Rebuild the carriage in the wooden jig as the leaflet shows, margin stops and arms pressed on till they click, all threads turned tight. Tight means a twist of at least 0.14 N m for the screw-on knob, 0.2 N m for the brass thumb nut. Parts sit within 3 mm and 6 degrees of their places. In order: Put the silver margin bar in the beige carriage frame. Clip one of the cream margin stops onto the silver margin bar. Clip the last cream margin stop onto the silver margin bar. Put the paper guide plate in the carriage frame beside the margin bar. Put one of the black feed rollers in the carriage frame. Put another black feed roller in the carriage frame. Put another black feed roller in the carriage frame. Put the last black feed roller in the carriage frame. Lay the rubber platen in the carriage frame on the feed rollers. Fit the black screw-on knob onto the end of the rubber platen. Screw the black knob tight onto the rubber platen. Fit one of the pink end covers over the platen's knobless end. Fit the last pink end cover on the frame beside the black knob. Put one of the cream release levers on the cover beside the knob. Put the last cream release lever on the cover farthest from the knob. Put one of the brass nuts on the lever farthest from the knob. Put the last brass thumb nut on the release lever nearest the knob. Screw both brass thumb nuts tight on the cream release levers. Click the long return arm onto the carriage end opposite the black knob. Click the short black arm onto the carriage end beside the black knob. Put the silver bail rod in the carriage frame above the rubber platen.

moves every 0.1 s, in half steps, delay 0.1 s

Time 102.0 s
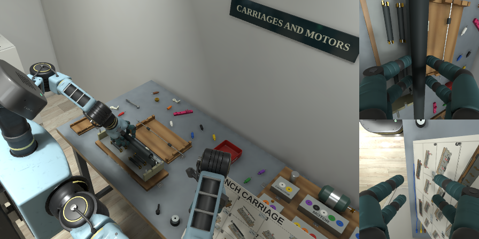C541 R526697376500600500571500571044t518470631i519530631m481530631r481470631e500662307 L450726476535587535561450562017t519516630i519483630m481483630r481516630e370669502

L494544495
L495516496500500500500
hold
hold
hold
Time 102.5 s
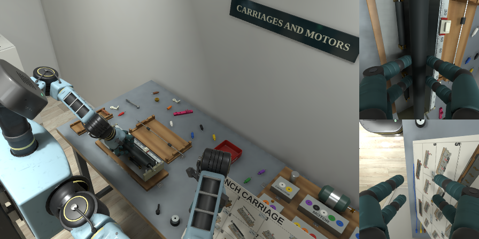C541 R526697376500600500571500571044t518470631i519530631m481530631r481470631e500662307 L449734475535587535561450562017t519516630i519483630m481483630r481516630e371672502

L497498500
L499500502
L499504502502502501500
hold
L497502500
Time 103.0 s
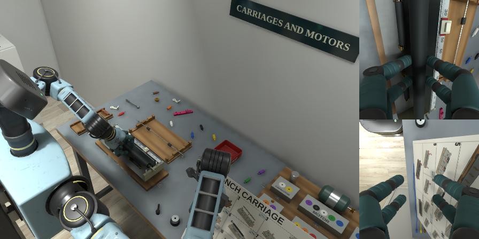C541 R526697376500600500571500571044t518470631i519530631m481530631r481470631e500662307 L450735476535587536562450561017t519516630i519483630m481483630r481516630e371672502

L497502500
L497506500
L498508499
L497510497t500489496i500521490
L497510497
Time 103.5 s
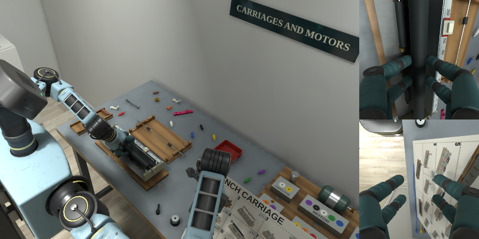C541 R526697376500600500571500571044t518470631i519530631m481530631r481470631e500662307 L450736476535587536562450561017t519516630i519483630m481483630r481516630e371673502

L497510497
L497508500
L497508500
hold
hold
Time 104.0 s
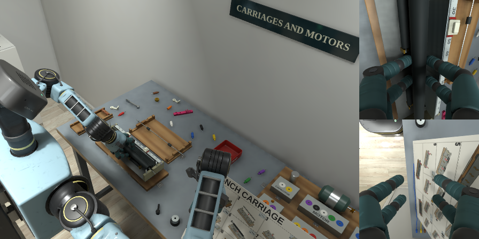C541 R526697376500600500571500571044t518470631i519530631m481530631r481470631e500662307 L450739476535587536562450561017t519516630i519483630m481483630r481516630e371674502

L497498500
hold
hold
hold
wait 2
L496496499t500491497i500517493m500517493r500485494
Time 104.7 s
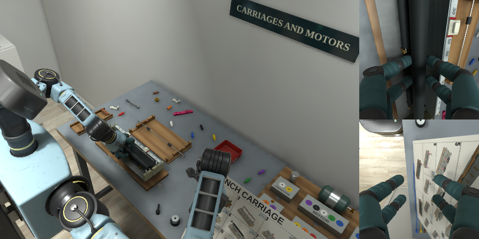C541 R526697376500600500571500571044t518470631i519530631m481530631r481470631e500662307 L450738476535587536562450561017t519516630i519483630m481483630r481516630e371674502

L496498499t500497499i500507498m500506498r500494498
Lt500501500i500499500m500499500r500501500
L495494496t500503500i500497500m500497500r500503500
L491484492t500504500i500496500m500496500r500504500
L489468486t500507500i500494500m500493500r500507500
L496452473498500499500t500507501i500494500r500507501
L509442461494500498500r500505501
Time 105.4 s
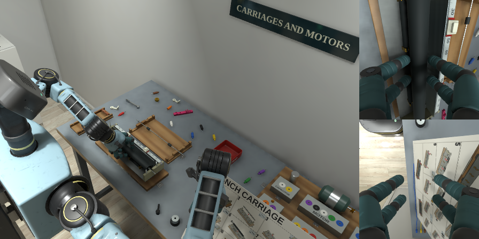C541 R526697376500600500571500571044t518470631i519530631m481530631r481470631e500662307 L449736475535587536562450561027t519522630i519478631m481478630r481522630e371673502

L536454437487500497500
L560472417481500498500
L576490404477498497500e600510473
L581498398473498496500
L582500396469500493500
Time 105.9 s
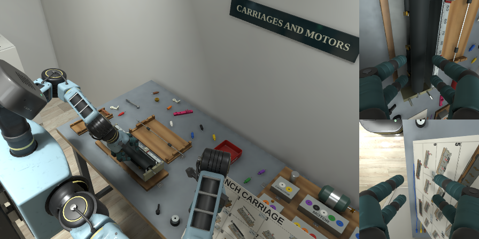C541 R526697376500600500571500571044t518470631i519530631m481530631r481470631e500662307 L459728459536589526561456566037t519527631i519473631m481474631r481526631e387673498

L580502395468500492500
L579502397467500493500
L579502397467500493500
L581504398465500495500
L582502396465498495500e565524442
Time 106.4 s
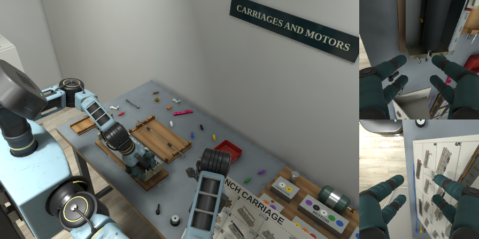C541 R526697376500600500571500571044t518470631i519530631m481530631r481470631e500662307 L474729439539592508559469574037t519527631i519473631m481474631r481526631e400678490

L582504396465498495500
L582502396467498496500
L581504398467500496500
L579508400470500496500
L578520401471500497500
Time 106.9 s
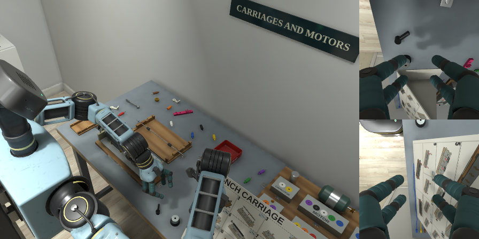C541 R526697376500600500571500571044t518470631i519530631m481530631r481470631e500662307 L492730417540591487558487581037t519527631i519473631m481474631r481526631e414683477

L572534409476500498500
L550554435483500499500
L528566463490500497500
L509554489
L500532500
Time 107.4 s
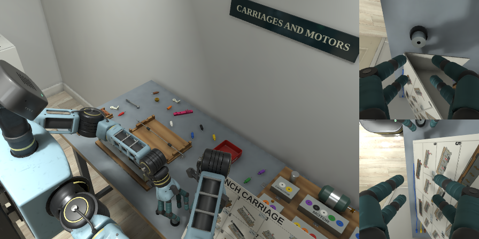C541 R526697376500600500571500571044t518470631i519530631m481530631r481470631e500662307 L506738400540588472558500582037t519527631i519473631m481474631r481526631e422688461

hold
hold
hold
hold
Lt500503500i500498500m500497500r500503500
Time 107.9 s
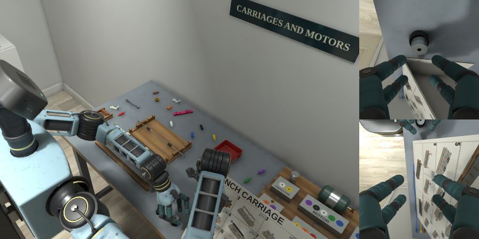C541 R526697376500600500571500571044t518470631i519530631m481530631r481470631e500662307 L506742399541587472558500582037t519527631i519473631m481474631r481526631e421690460

hold
Lt500502500
L497498500
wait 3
L497516500t500495500i500504500m500504500r500495500
L496532502498498499500
L494538501t500495500i500504500
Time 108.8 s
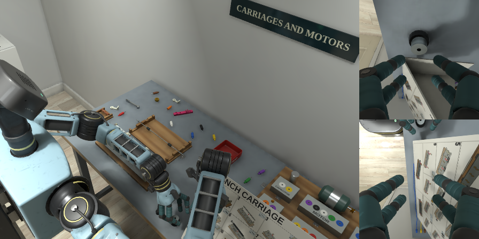C541 R526697376500600500571500571044t518470631i519530631m481530631r481470631e500662307 L506742400541587472558499582040t519528631i519472631m481471631r481528631e421691460

L496530499t500495500i500504500m500504500r500495500
L497516500500500500500t500495500i500504500m500504500r500495500
Lt500495500i500504500
Lt500495500i500504500m500504500r500496500
Lt500495500i500504500r500496500
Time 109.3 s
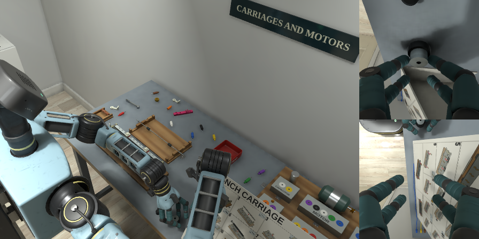C541 R526697376500600500571500571044t518470631i519530631m481530631r481470631e500662307 L506748400541587471557500582025t519520631i519478631m481477630r481521631e420693459

Lt500501500i500499500m500504501r500496500
L497500500m500504501r500496500
Lm500504501r500496501
Lm500505500r500496500
Lm500506500r500495500
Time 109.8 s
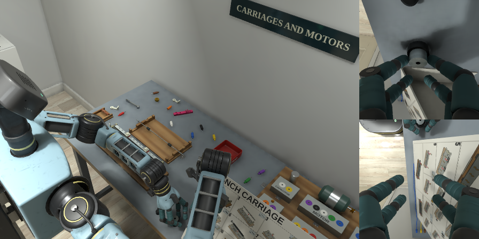C541 R526697376500600500571500571044t518470631i519530631m481530631r481470631e500662307 L506748400541587471557500582026t519520631i519477631m481482631r481515631e420693459

Lm500506500r500494500
Lm500506500r500495500
Lm500506500r500495500
Lm500506500r500495500
Lt500499500i500501500m500502500r500499500
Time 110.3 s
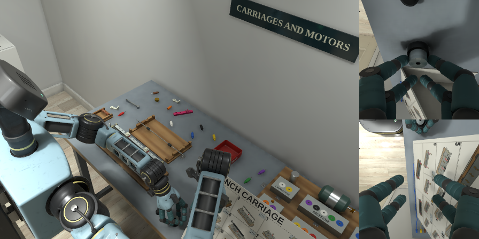C541 R526697376500600500571500571044t518470631i519530631m481530631r481470631e500662307 L506748400541587471557500582026t519520631i519477631m481491631r481508631e420693459

Lt500489496i500516495m500514492r500486492
Lt500479491i500530487m500527482r500473482
L497500500t500474487i500538479m500534474r500465474
L496498499t500476488r500467475
L496484499
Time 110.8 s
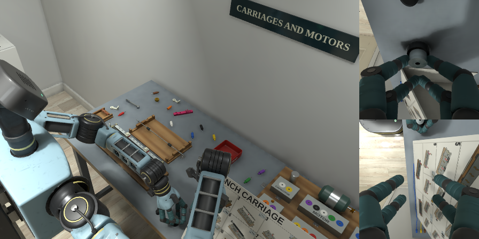C541 R526697376500600500571500571044t518470631i519530631m481530631r481470631e500662307 L506748400541587471557500582020t519516630i519480631m481495630r481505630e420693459

R493498505 L495468503501506498500t500478489
R479502526506500505500 L482450522503520497500
R461504554511500512500 L466442545504538493500
R443508583519500518500 L447436571506558487500
R431510601524500525500 L434436588507576482500
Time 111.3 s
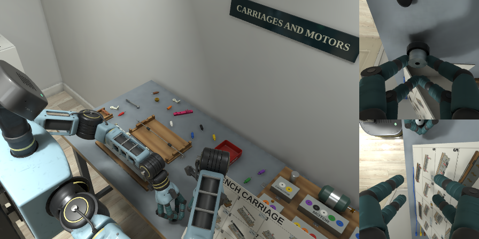C541 R524698379497600503571500571044t518470631i519530631m481530631r481470631e501662308 L504742402540586469564498576019t519515629i519480631m481495630r481504630e419691464

R424514609532500531500 L429438597509588476500
R420514610536500535500 L429440594507592472500
R421514609539500537500 L431444591505594468500
R423514610539500537500 L434446588502594466500
R422514612540500540500 L434448588498592462500
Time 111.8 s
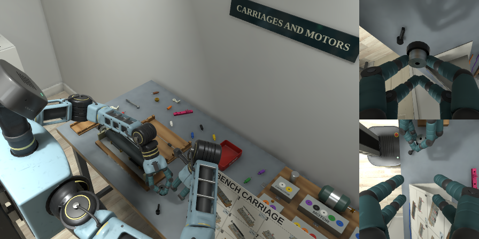C541 R507701404474593525571500571044t518470631i519530631m481530631r481470631e507661317 L489728422529582451595478521019t519515629i519480631m481495630r481504630e403687485

R421516613540500540500e520504539 L435448589496590458500
R422516612541500538500 L434448591494588454500
R422516612539500537500 L431446594492586452500
R422516612536500535500 L427444596491584451500
R423514610533500532500 L426442597488578451500t500478490i500538478
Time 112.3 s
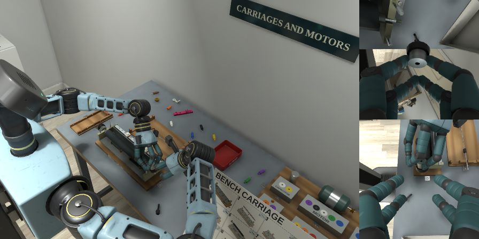C541 R491704428451573548570501571044t518470631i519530631m481530631r481470631e512663327 L475717441517573434579450464019t519515629i519480631m481495630r481504630e390687493

R429514602528502526500 L431446591489566457500
R439512587523502519500e516518562 L440454577489550466500
R459508557515502513500 L460470550492532478500
L478484524496516489500
L492494506
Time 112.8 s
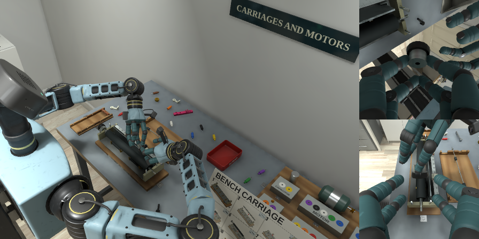C541 R479706446441556558570500571044t518470631i519530631m481530631r481470631e515666338 L463708456508565425546431444019t519516630i519480631m481495630r481504630e384686496

hold
hold
hold
R478514518498500499500t500505500i500495500m500495500r500505500
R458530536495500496500
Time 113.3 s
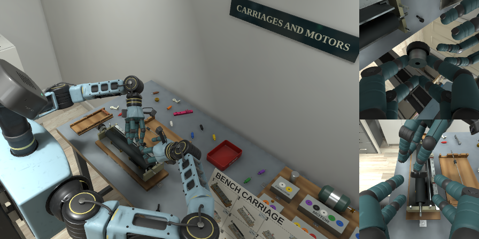C541 R478706447440554559570500571044t518470631i519530631m481530631r481470631e515667339 L463707457506565424543430444019t519516630i519480631m481495630r481504630e384686496

R449538544t500505500i500495500m500495500r500505500
R457534537t500505500i500495500m500495500r500505500
R472522521t500505500i500495500m500495500r500505500
R485510509t500505500i500495500m500495500r500505500
Rt500505500i500495500m500495500r500505500
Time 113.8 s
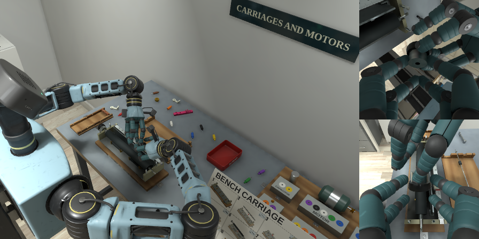C541 R470712454441557557570501571030t518477631i519523631m481523631r481477631e516668348 L463707458506565424543430444019t519516630i519480631m481495630r481504630e384686496

Rt500505500i500495500m500495500r500505500
Rt500499500i500501500m500495500r500505500
R497500500t500499500i500501500m500495500r500505500
Rm500495500r500505500
Rm500495500r500505500
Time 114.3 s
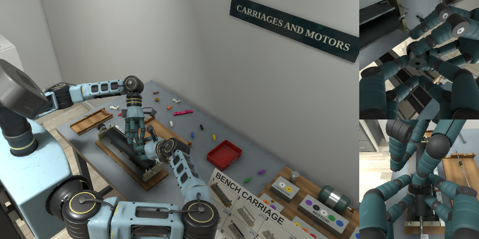C541 R470713455441557558570501571026t518480631i519522631m481515631r481485631e516668349 L463707457506565424543430444019t519516630i519480631m481495630r481504630e384686496

Rm500495500r500505500
Rm500495500r500505500
Rm500495500r500505500
Rm500495500r500505500
Rm500495500r500505500
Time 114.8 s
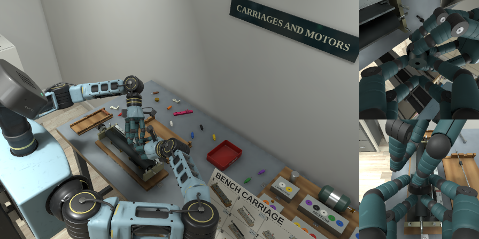C541 R470713455441557558570501571026t518480631i519522631m481508631r481492631e516668349 L463707457506565424543430444019t519516630i519480631m481495630r481504630e384686496

Rt500508498i500487496m500490495r500510495
Rt500514495i500478492m500482490r500518490
hold
hold
L497498500t500489496i500521491m500518490r500482490
Lt500499500i500499500m500501500r500501500
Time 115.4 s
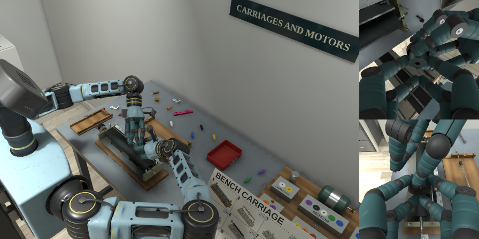C541 R470713455441557558570501571021t518483630i519519631m481505630r481495631e516668349 L463707457506565424543430444019t519516630i519480631m481495630r481504630e384686496

L497496503t500502500i500498500m500498500r500502500
L497496503t500504500i500496500m500496500r500504500
L497490510t500511500i500491500m500484500r500515500
L495482519t500521501i500481500m500474501r500526501
L493468533t500515500i500487500m500476500r500524500
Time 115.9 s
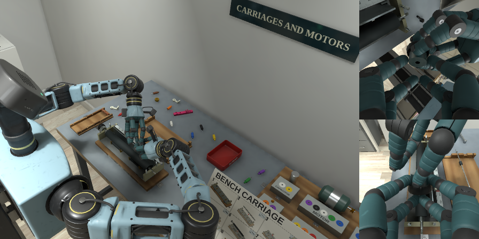C541 R470713455441557558570501571020t518483630i519519631m481505630r481495631e516668349 L463707458506565424543430444030t519521630i519475631m481489631r481510630e384686496

R501502496498500499500 L492458545t500507500i500495500r500516500
R518514481489500488500 L488452550501504498500
R539530465475500474500 L478454552504510495500m500497500
R558548444459500456500 L458480561509522489500
R569560435444500442500t500513496i500479492m500482490r500518490e500436526 L438512573511532483500r500501500e474484513
